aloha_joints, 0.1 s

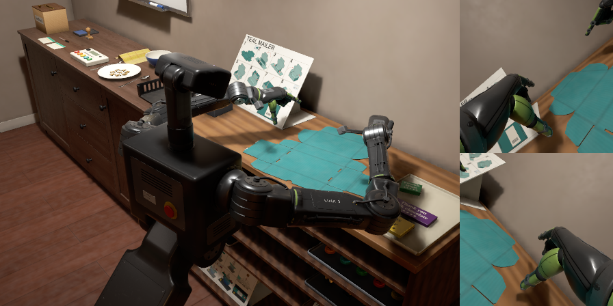R joints 75 46 -64 84 56 -35 22, 695 -203 115, 52 20 -83, 77 31 56, 72, tips 15 -12 123, 15 106 124, 6 44 74, -10 40 67, -22 39 60. L joints 71 41 -59 96 40 -46 36, 657 128 121, 52 -21 -83, -77 32 -56, 72, tips 15 12 123, 15 -106 124, 6 -44 74, -10 -40 66, -22 -39 60. Torso joints 322. Base. Camera -675 -811 878, 64 59 -50, 67 -74 -1
[1.234, 0.713, -1.035, 1.672, 0.705, -0.797, 0.628, 0.75, 0.015, 0.012, 0.123, 0.015, -0.106, 0.124, 0.006, -0.044, 0.074, -0.010, -0.040, 0.066, -0.022, -0.039, 0.060, 1.305, 0.795, -1.116, 1.464, 0.972, -0.614, 0.383, 0.75, 0.015, -0.012, 0.123, 0.015, 0.106, 0.124, 0.006, 0.044, 0.074, -0.010, 0.040, 0.067, -0.022, 0.039, 0.060, 0.322, 0.000, 0.000, 0.000]

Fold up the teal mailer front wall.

[1.216, 0.713, -1.035, 1.673, 0.689, -0.786, 0.633, 0.71, 0.015, 0.007, 0.124, 0.015, -0.101, 0.125, 0.006, -0.044, 0.075, -0.010, -0.040, 0.066, -0.022, -0.039, 0.060, 1.289, 0.795, -1.115, 1.466, 0.957, -0.603, 0.390, 0.71, 0.015, -0.007, 0.124, 0.015, 0.101, 0.125, 0.006, 0.044, 0.075, -0.010, 0.040, 0.066, -0.021, 0.039, 0.060, 0.322, 0.000, 0.000, 0.000]
